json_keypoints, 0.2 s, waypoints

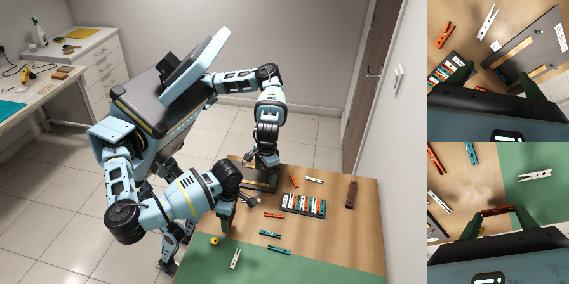R 503 -218 69, 0 0 -100, 24 -97 0, 72. L 516 26 72, -1 0 -100, -81 59 1, 100. Base. Camera 858 -768 913, -46 64 -62, 84 54 -6
{"right": {"points": [503.1, -217.7, 188.8, 491.7, -172.7, 68.9, 513.6, -262.3, 68.7]}, "left": {"points": [517.0, 25.9, 191.5, 467.5, 62.0, 72.1, 564.4, -9.2, 70.9]}, "base": [0.0, 0.0, 0.000]}

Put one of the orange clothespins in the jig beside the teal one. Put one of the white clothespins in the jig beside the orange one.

{"right": {"points": [500.8, -247.7, 189.8, 504.9, -205.3, 69.5, 496.3, -291.4, 70.0]}, "left": {"points": [515.7, -6.4, 191.5, 455.4, 4.8, 72.1, 573.5, -17.7, 70.9]}, "base": [0.0, -0.1, 0.000]}
